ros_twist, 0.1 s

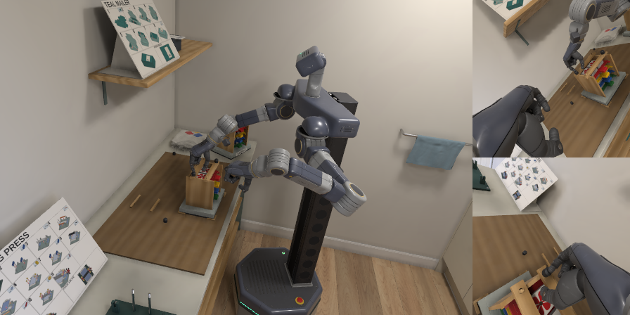R 514 78 239, 3 2 -100, 98 19 3, 17, tips 15 25 124, 15 69 126, 7 44 75, -10 40 66, -21 39 59. L 401 379 356, 18 -19 -97, -68 68 -26, 19, tips 16 -23 107, 17 -71 107, 6 -43 74, -10 -40 66, -21 -39 60. Base. Camera 587 1375 1024, -16 -86 -48, -99 13 9

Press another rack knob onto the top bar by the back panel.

right_twist: {linear: {x: 0.009, y: 0.001, z: 0.044}, angular: {x: 0.00, y: 0.00, z: 0.00}}
right_gripper: {position: 0.021}
right_thumb: {thumb_x: 0.000, thumb_y: 0.000, thumb_z: 0.000}
right_index: {index_x: 0.000, index_y: 0.000, index_z: 0.000}
right_middle: {middle_x: 0.000, middle_y: 0.000, middle_z: 0.000}
right_ring: {ring_x: 0.000, ring_y: 0.000, ring_z: 0.000}
right_little: {little_x: 0.000, little_y: 0.000, little_z: 0.000}
left_twist: {linear: {x: 0.005, y: 0.000, z: -0.002}, angular: {x: 0.00, y: 0.00, z: 0.00}}
left_gripper: {position: 0.019}
left_thumb: {thumb_x: 0.000, thumb_y: 0.000, thumb_z: 0.000}
left_index: {index_x: 0.000, index_y: 0.000, index_z: 0.000}
left_middle: {middle_x: 0.000, middle_y: 0.000, middle_z: 0.000}
left_ring: {ring_x: 0.000, ring_y: 0.000, ring_z: 0.000}
left_little: {little_x: 0.000, little_y: 0.000, little_z: 0.000}
cmd_vel: {linear: {x: 0.000, y: 0.000}, angular: {z: 0.00}}
